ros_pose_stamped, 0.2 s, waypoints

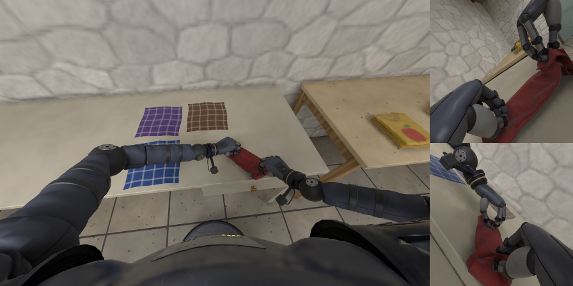R 381 -241 851, 34 16 -93, 83 41 37, 4, tips 15 33 126, 22 53 126, 3 53 127, -13 47 121, -28 49 109. L 497 -149 818, 17 -50 -85, -29 80 -53, 0, tips 16 -42 122, 21 -55 124, 4 -56 125, -12 -53 122, -28 -55 109. Base. Head -5 55. Camera 122 -7 1453, 57 -5 -82, -9 -100 0
right_pose: {position: {x: 0.3813, y: -0.2405, z: 0.8505}, orientation: {x: 0.517, y: 0.835, z: 0.161, w: 0.101}}
right_gripper: {position: 0.0042}
right_thumb: {thumb_x: 0.0150, thumb_y: 0.0334, thumb_z: 0.1264}
right_index: {index_x: 0.0220, index_y: 0.0526, index_z: 0.1263}
right_middle: {middle_x: 0.0027, middle_y: 0.0526, middle_z: 0.1274}
right_ring: {ring_x: -0.0126, ring_y: 0.0470, ring_z: 0.1214}
right_little: {little_x: -0.0281, little_y: 0.0491, little_z: 0.1088}
left_pose: {position: {x: 0.4974, y: -0.1489, z: 0.8183}, orientation: {x: -0.165, y: 0.947, z: -0.272, w: 0.045}}
left_gripper: {position: 0.0000}
left_thumb: {thumb_x: 0.0158, thumb_y: -0.0416, thumb_z: 0.1222}
left_index: {index_x: 0.0209, index_y: -0.0552, index_z: 0.1244}
left_middle: {middle_x: 0.0038, middle_y: -0.0564, middle_z: 0.1246}
left_ring: {ring_x: -0.0123, ring_y: -0.0528, ring_z: 0.1217}
left_little: {little_x: -0.0279, little_y: -0.0551, little_z: 0.1092}
base: {forward: 0.0000, left: 0.0000, turn_left: 0.000}
head: {pan: -0.087, tilt: 0.959}

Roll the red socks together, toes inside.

right_pose: {position: {x: 0.3814, y: -0.2404, z: 0.8507}, orientation: {x: 0.517, y: 0.835, z: 0.162, w: 0.101}}
right_gripper: {position: 0.0000}
right_thumb: {thumb_x: 0.0160, thumb_y: 0.0534, thumb_z: 0.1214}
right_index: {index_x: 0.0200, index_y: 0.0436, index_z: 0.1233}
right_middle: {middle_x: 0.0038, middle_y: 0.0456, middle_z: 0.1240}
right_ring: {ring_x: -0.0126, ring_y: 0.0476, ring_z: 0.1212}
right_little: {little_x: -0.0279, little_y: 0.0490, little_z: 0.1087}
left_pose: {position: {x: 0.4974, y: -0.1491, z: 0.8172}, orientation: {x: -0.165, y: 0.947, z: -0.272, w: 0.045}}
left_gripper: {position: 0.0022}
left_thumb: {thumb_x: 0.0148, thumb_y: -0.0386, thumb_z: 0.1232}
left_index: {index_x: 0.0209, index_y: -0.0560, index_z: 0.1244}
left_middle: {middle_x: 0.0038, middle_y: -0.0562, middle_z: 0.1239}
left_ring: {ring_x: -0.0123, ring_y: -0.0524, ring_z: 0.1217}
left_little: {little_x: -0.0279, little_y: -0.0541, little_z: 0.1092}
